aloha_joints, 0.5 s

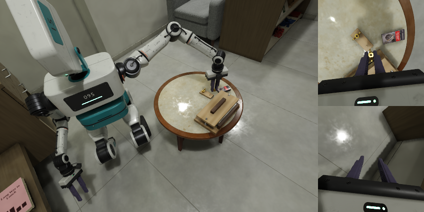R joints -35 6 12 119 18 -51 110, 333 -323 322, 57 0 -82, 71 -49 50, 50. L joints 51 113 -90 78 114 -60 -56, 151 726 502, 0 0 -100, 23 97 0, 17. Torso joints 14. Base. Camera 785 149 1364, -62 16 -77, 41 90 -14
[0.897, 1.976, -1.563, 1.355, 1.998, -1.044, -0.971, 0.13, -0.607, 0.112, 0.213, 2.082, 0.307, -0.895, 1.920, 0.39, 0.014, 0.000, 0.000, 0.000]

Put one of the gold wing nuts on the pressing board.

[0.820, 1.959, -1.429, 1.296, 2.014, -1.125, -0.117, 0.00, -0.608, 0.112, 0.214, 2.085, 0.308, -0.898, 1.921, 0.39, 0.013, 0.000, 0.000, 0.000]
